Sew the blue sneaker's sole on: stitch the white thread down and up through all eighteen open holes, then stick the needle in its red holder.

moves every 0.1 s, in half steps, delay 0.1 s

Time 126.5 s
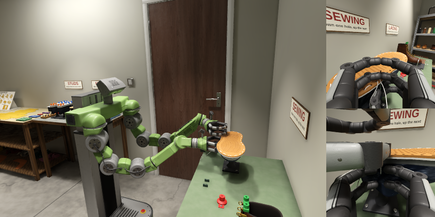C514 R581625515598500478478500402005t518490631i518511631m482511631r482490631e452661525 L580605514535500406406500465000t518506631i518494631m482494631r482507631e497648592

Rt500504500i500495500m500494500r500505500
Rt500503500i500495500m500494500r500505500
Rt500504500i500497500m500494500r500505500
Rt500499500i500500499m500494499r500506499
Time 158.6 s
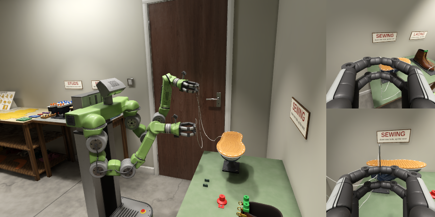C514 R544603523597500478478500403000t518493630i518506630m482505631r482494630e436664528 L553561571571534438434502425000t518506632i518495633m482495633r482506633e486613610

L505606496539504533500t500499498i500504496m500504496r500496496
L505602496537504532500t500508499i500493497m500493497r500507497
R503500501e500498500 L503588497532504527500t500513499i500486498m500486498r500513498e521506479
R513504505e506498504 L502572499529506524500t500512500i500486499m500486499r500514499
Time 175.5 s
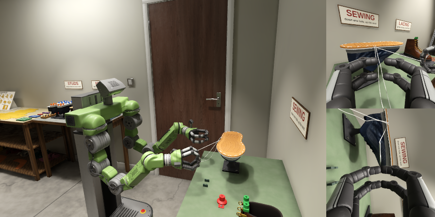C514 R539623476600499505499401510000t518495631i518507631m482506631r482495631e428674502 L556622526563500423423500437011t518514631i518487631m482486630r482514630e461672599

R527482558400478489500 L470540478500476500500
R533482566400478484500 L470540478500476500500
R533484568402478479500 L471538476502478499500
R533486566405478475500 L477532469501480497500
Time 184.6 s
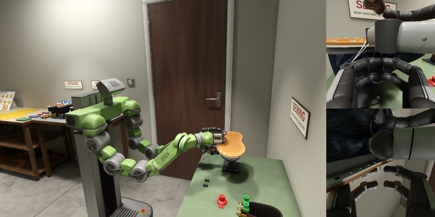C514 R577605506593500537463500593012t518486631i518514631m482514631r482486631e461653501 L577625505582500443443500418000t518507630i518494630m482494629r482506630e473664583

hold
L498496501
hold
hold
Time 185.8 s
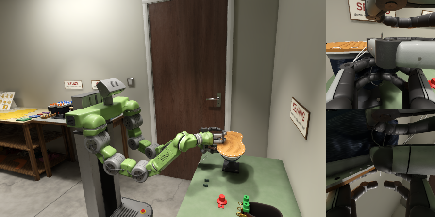C514 R577605506593500537463500593012t518486631i518514631m482514631r482486631e461653501 L577624505582500443443500418000t518507630i518494630m482494629r482506630e473663582

hold
hold
hold
Rt500501500i500499500m500499500r500501500
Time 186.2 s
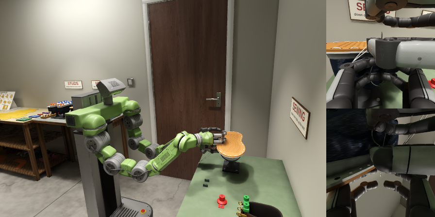C514 R577605506593500537463500593012t518486631i518514631m482514631r482486631e461653501 L577624505582500443443500418000t518507630i518494630m482494629r482506630e473663582

Rt500506500i500494500m500495500r500506500
hold
Ri500494500m500495500r500506500
Rt500504500i500494500m500495500r500506500
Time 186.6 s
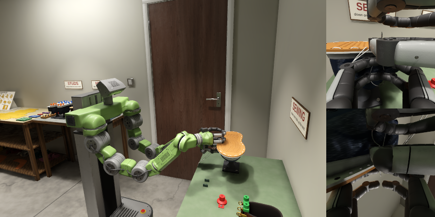C514 R577605506593500537463500593000t518492631i518508631m482509631r482492631e461653501 L577624505582500443443500418000t518507630i518494630m482494629r482506630e473663582

Rm500495500
Rt500499499i500498499m500499499r500501499
Rt500501498i500496496m500496497r500504497
Rt500502497i500494495m500495496r500506496
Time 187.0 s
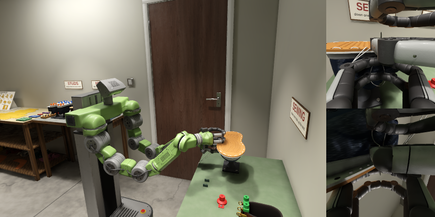C514 R577605506593500537463500593000t518492630i518505630m482507631r482494631e461653501 L577624505582500443443500418000t518507630i518494630m482494629r482506630e473663582

Ri500496497
R496500500t500503499i500496498m500495497
hold
R496498500
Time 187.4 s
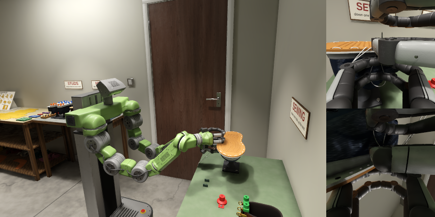C514 R577605506593500537463500593000t518493630i518506630m482507630r482495631e461653501 L577624505582500443443500418000t518507630i518494630m482494629r482506630e473663582

R496498500i500495498 Lt500499499i500503498m500503499r500497499
Lt500502500i500498499m500498500r500502500
Lt500506501i500493501m500494501r500507501
Lt500507501i500492501m500493501r500508501
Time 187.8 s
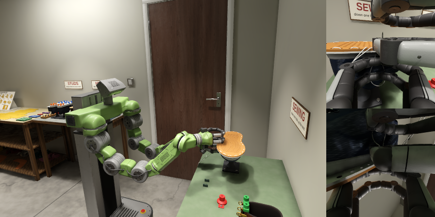C514 R577605506593500537463500593000t518493630i518505631m482507630r482495631e461653501 L577624505582500443443500418004t518511630i518491630m482490630r482510630e473663582

hold
Lt500502500
Lr500501500
Lt500499500r500499500
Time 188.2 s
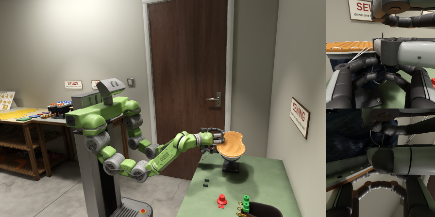C514 R577605506593500537463500593000t518493630i518505631m482507630r482495631e461653501 L577624505582500443443500418011t518514631i518487631m482486631r482514631e473663582

L494498505t500505500i500494500m500495500r500505500
R498494501 L486498508
R498486501 L477498522
R498474501 L465498538
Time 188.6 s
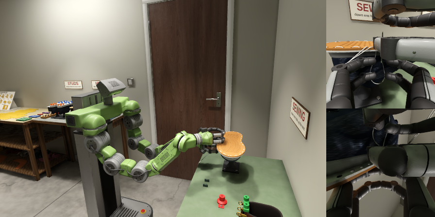C514 R577603506593500537463500593000t518493630i518505631m482507630r482495631e461653501 L573624508582500443443500418022t518519631i518481631m482482631r482519631e471664584

R496460502 L459498559
R496450502 L455496574
R486452493510510502500 L458498576
R470460478523524507500 L464498569
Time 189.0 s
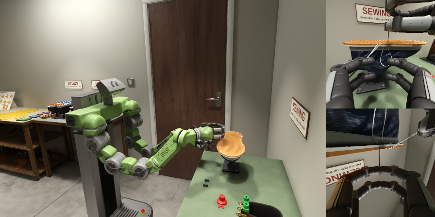C514 R576595505594500535465497594000t518493630i518505631m482507630r482495631e463648500 L565624521582500443443500418022t518519631i518481631m482481631r482519631e463669593

R449476462543544511500 L472498550
R431486446560560510500 L485498529
R420490436572570502500e462538542 L492498512
R415492429575574492500e473532546 Le502502499
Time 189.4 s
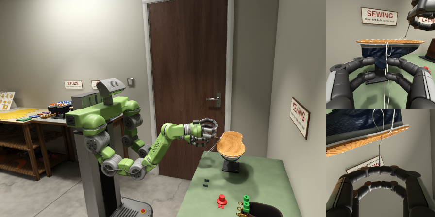C514 R560591491599500489510451587000t518493630i518505631m482507630r482495631e456654507 L561624529582500442442500418022t518519631i518481631m482481631r482519631e459671597

R415494429573576482500e481522546
R417494430572576474500e494512545 Le502496499
R420492436559568471500
R425488442543558474500
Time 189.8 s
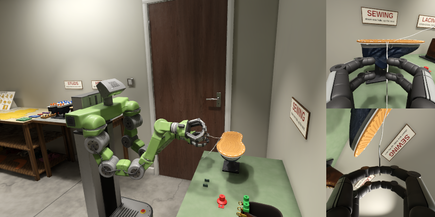C514 R543590475581500441530415543000t518493630i518505631m482507630r482495630e454657515 L562624529582500443443500418022t518519631i518481631m482481631r482519631e459671597

R433482449526544479500
R436476457514530487500
R433468454506520495500 L497498499501500497500
R427460447504514498500 L496494495506500495500
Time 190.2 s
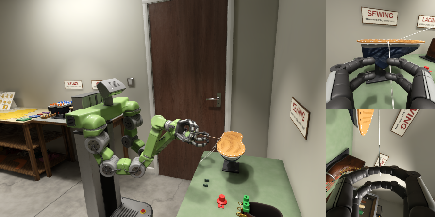C514 R530585466569500427530409528000t518493630i518505631m482507630r482495630e454655515 L562624529582500443443500418022t518519631i518481631m482481631r482519631e459671597

R419454438502510499500 L491488489513504490500
R409448427 L486480480523506483500
R405446423 L482476475529508478500
R403444419 L480474470534508473500
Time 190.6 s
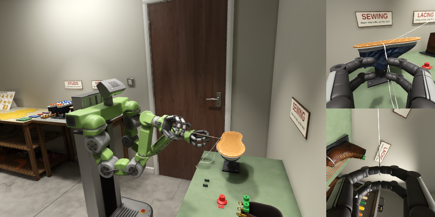C514 R510573449565500424531409526000t518493630i518505631m482507630r482495630e451649504 L559620524579500439441524423022t518519631i518481631m482481631r482519631e460670596

R403442419 L479474468536510473500
R404442421e463452416 L481474469536510473500
R405442423e454452413 L481474469533510472500e514492483
R404444421e443450414 L480474470532510470500e517496479
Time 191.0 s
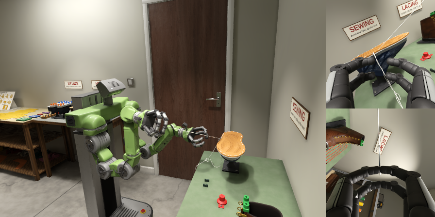C514 R489561431565500424531409526000t518493630i518505631m482507630r482495630e443639486 L555615517575500433444555438022t518519631i518481631m482481631r482519631e463668592

R404446421 L480474470532510470500
R402442422 L480472472532508468500
R403442423 L480472472532508468500
R403442423 L480472472532510468500
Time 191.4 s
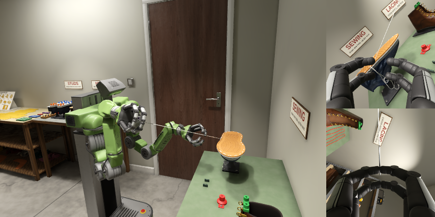C514 R472551416565501424531409526000t518493630i518505631m482507630r482495630e426627470 L551610511571500429455577455022t518519631i518481631m482481631r482519631e466666588

R403442423 L484474470530510469500
R402444422 L488476468528508470500
R402444422 L499480463522506477500
R406444424 L511486457513504485500
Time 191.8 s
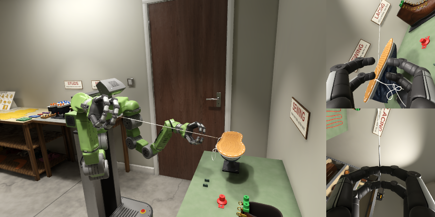C514 R449537396566501425531409526000t518493630i518505631m482507630r482495630e407614459 L550604502566500425472593476022t518519631i518481631m482481631r482519631e469662584

R413446430 L525492453507504492500
R420452436 L536498453
R432460448 L534498458
R447468461 L525498469
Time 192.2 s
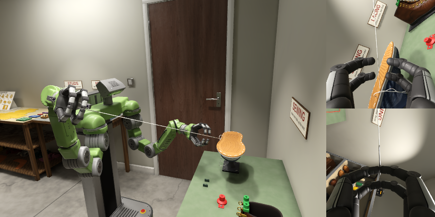C514 R434529384566501425531409526000t518493630i518505631m482507630r482495630e394601455 L556604492565501424474594479022t518519631i518481631m482481631r482519631e474657577

R462476474 L516498482
R472482482 L509498491
R482486489
R489490494
